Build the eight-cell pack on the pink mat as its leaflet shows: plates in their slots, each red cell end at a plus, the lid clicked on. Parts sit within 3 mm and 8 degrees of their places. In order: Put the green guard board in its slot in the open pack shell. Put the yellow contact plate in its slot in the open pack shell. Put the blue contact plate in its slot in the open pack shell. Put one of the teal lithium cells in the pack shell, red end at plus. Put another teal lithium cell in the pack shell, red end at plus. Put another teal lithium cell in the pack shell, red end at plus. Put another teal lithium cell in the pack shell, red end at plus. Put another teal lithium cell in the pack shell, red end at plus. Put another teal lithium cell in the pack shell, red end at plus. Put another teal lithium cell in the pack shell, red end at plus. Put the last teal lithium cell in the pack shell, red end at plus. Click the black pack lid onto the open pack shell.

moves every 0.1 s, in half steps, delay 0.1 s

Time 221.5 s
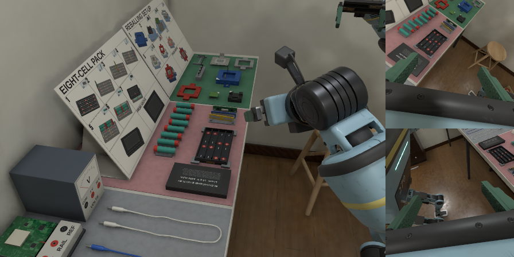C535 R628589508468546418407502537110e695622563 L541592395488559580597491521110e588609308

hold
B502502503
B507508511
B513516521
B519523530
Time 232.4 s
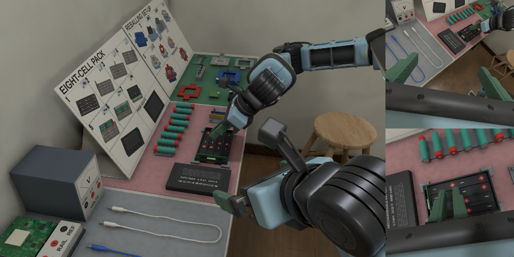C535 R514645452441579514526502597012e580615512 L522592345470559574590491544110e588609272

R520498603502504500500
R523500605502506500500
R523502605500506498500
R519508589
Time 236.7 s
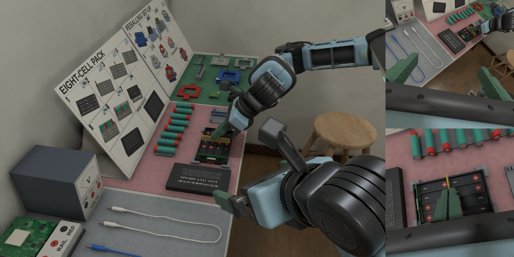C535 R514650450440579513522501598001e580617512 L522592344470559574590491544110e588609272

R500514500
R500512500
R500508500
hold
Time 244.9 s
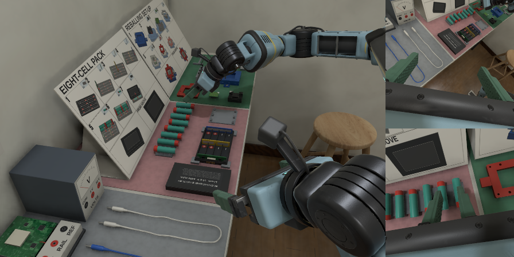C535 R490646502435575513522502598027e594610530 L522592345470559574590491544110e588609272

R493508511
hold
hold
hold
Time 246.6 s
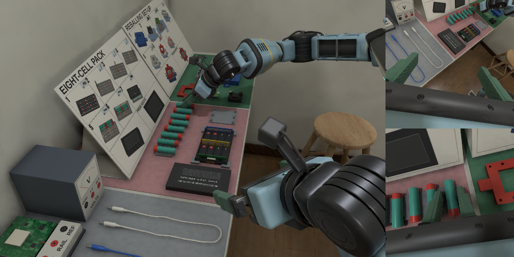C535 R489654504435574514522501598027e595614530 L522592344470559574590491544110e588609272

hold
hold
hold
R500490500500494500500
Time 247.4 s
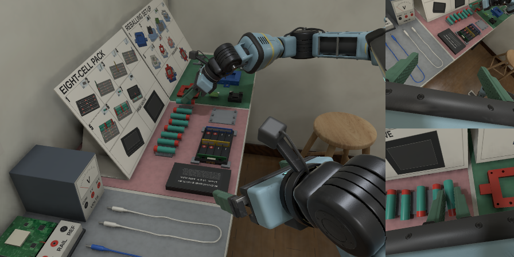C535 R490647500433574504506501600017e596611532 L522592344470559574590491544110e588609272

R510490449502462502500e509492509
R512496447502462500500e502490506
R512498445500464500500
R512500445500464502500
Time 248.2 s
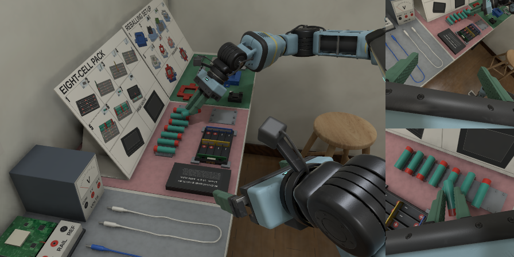C535 R496646477440573468451498587017e596610532 L522592344470559574590491544110e588609272

R514500447500462502500
R514500445500462500500
R514498445502464500500
R514498445502464502500
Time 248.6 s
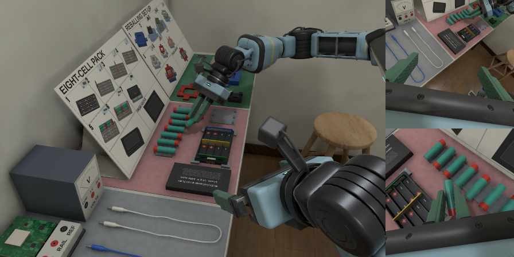C535 R499645465450573453429497570017e593611529 L522592345470559574590491544110e588609272

R514500445502462502500
R516502447500462500500
R516500447500464500500
R516502447502462502500
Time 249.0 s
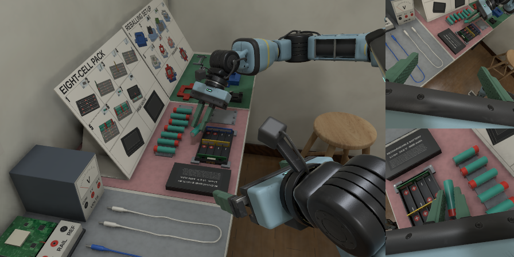C535 R502645453465573441412495547017e588612524 L522592345470560574590491544110e588609272

R514504445502462502500
R512510453500468500500
R509514465500476500500
R506512479500486500500
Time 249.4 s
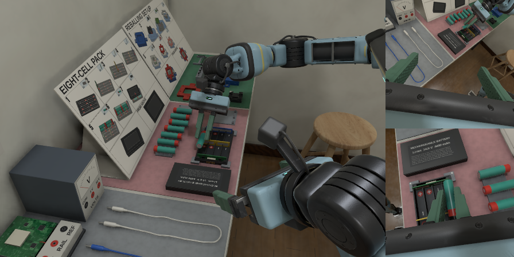C535 R505648442480573434403494523017e583614517 L522592344470560574590491544110e588609272

hold
R502500498
R500500500
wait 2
R498500498
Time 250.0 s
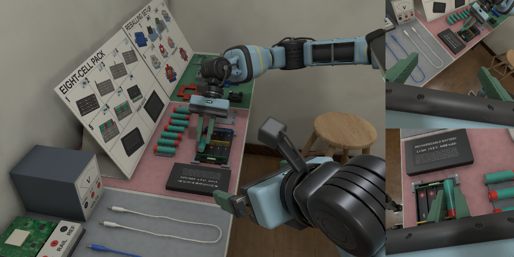C535 R505648441480573434403494522017e582614516 L522592344470559574590491544110e588609272

R498508498
R500518500
R500522502
R500518502
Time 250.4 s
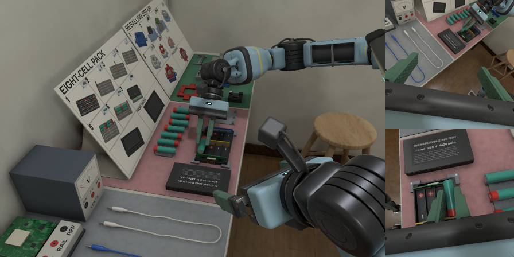C535 R505651441480573434403494522017e582616516 L522592344470559574590491544110e588609272

R500510500
hold
hold
R500500500500500500514
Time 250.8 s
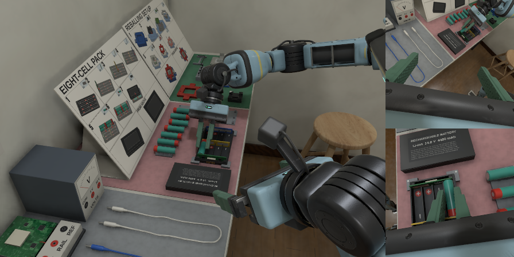C535 R505653441480573434403494522017e583616516 L522592344470559574590491544110e588609272

R500500500500500500510
hold
hold
R500496500500502500500
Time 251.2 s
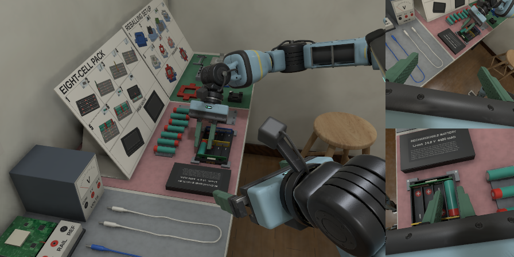C535 R505653441480573434403494523027e583616515 L522592344470559574590491544110e588609272

R498478500500508500500
R496462502500518500500
R493462515500528500500e510474525
R488476527498534500500e514478529
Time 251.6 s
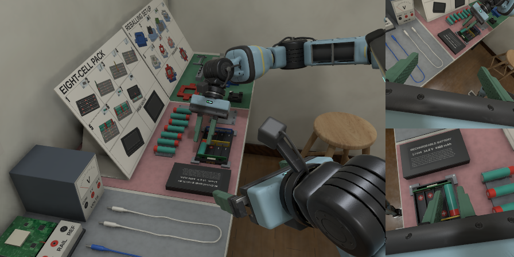C535 R504646442472573438406494535027e584613519 L522592344470559574590491544110e588609272

R483486534498536500500
R483494538498538498500
R481496540498538498500
R481498540498536498500
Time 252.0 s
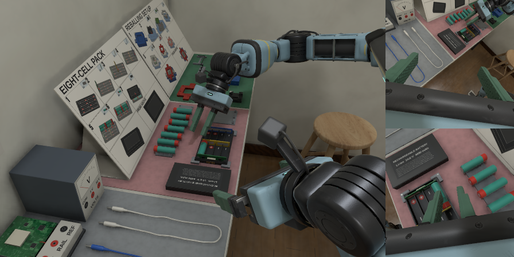C535 R500644451456572447420496560027e587610524 L522592344470559574590491544110e588609272

R481498540498536500500
R481498540500538500500
R481500540500538498500
R481500540498536498500
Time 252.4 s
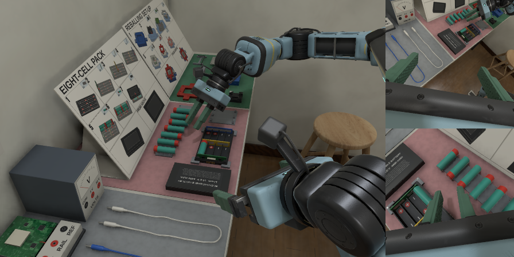C535 R496644459444573460440497580027e589609526 L522592344470559574590491544110e588609272

R483500540498536500500
R483500541500538500500
R481500542500538498500
R481498542498538498500
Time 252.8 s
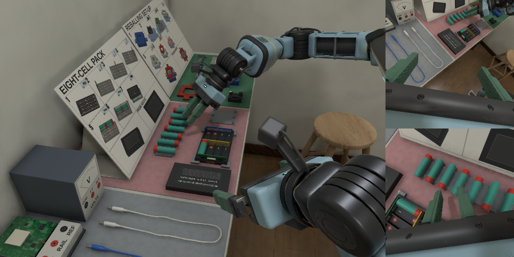C535 R492644468436573476464499593027e589609527 L522592344470559574590491544110e588609272

R483498540498538500500
R483500540500538500500e491494493
R483500540500536498500
R483498541498536498500
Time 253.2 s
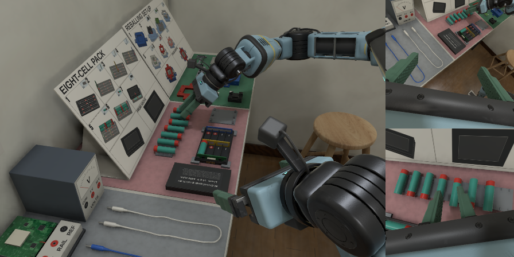C535 R488644477432573494492500600027e588609525 L522592344470559574590491544110e588609272

R483504541498538500500
R483510540500536500500
R486514531500528500500
R492512523500520500500
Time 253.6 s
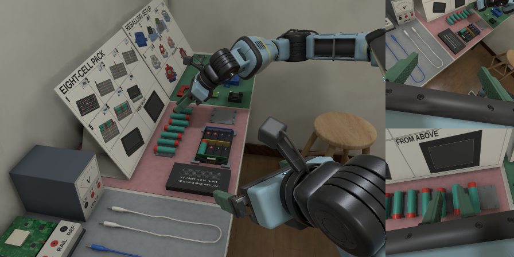C535 R485646485434574511518502598027e585610522 L522592344470559574590491544110e588609272

R497508512500510500500
hold
hold
hold
R504502498
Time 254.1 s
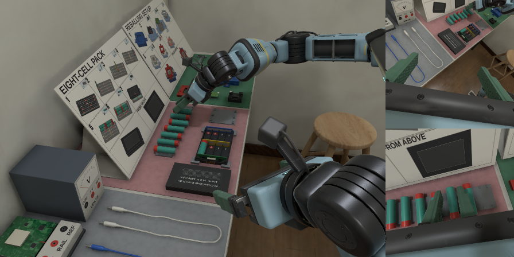C535 R484647487434574514522502598027e585611521 L522592344470559574590491544110e588609272

R510506495500500498500
R508512495
R502516498
R500520500
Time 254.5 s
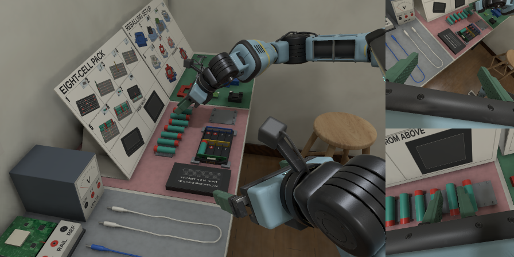C535 R485649486435575514522501598027e585612521 L522592344470559574590491544110e588609272

R500522500
R500520500
R500514500
R500506500
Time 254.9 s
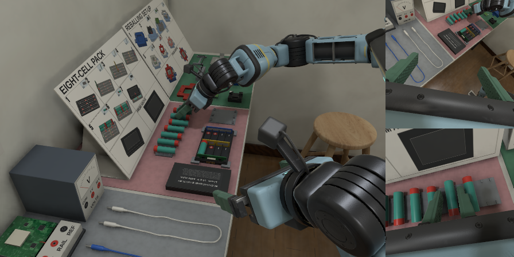C535 R485653486435575514522501598027e586614521 L522592344470559574590491544110e588609272

hold
hold
R500500500500500500473
hold
hold
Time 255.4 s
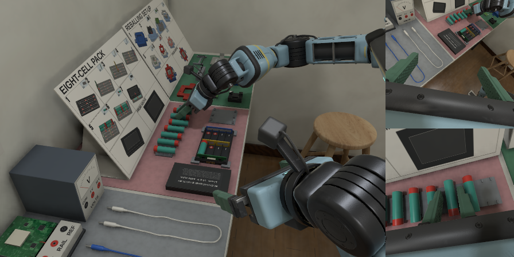C535 R485653486435575514522501598018e586614521 L522592344470559574590491544110e588609272

hold
R500498500
R500480500500492500500
R502462496500482502500
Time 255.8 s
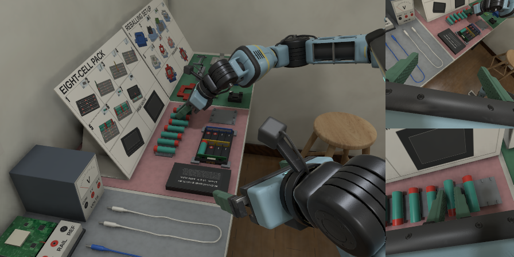C535 R485651486434574511518501598017e586613522 L522592344470559574590491544110e588609272

R507462489500472502500
R513476483502466500500
R516486479502464500500
R518492476500462502500e518488523
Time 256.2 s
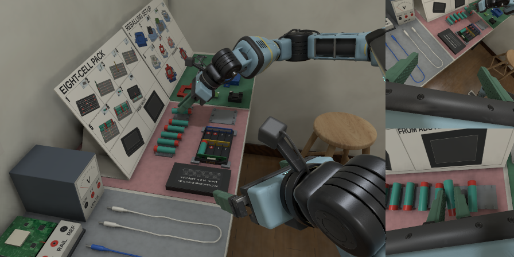C535 R488646483433574497496500600017e589610527 L522592344470559574590491544110e588609272

R518496474500462502500
R518498476500462500500
R520500476502462500500
R520500476502464502500
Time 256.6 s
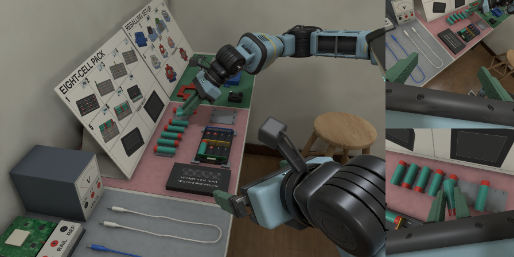C535 R492645478435573479468499595017e593609530 L522592344470559574590491544110e588609272

R520500474500464500500
R520500474500462500500
R520500474502462502500
R520500474502462502500
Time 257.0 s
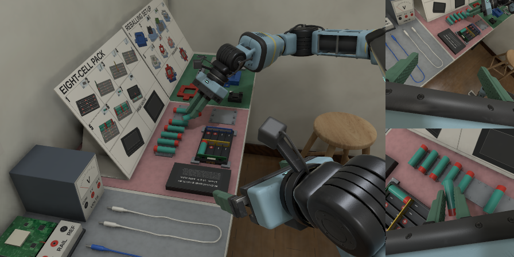C535 R497645472443573462443497582017e595609532 L522592345470559574590491544110e588609272

R520498474500462500500
R520498476500462500500
R522500476502462502500
R522500476502462502500
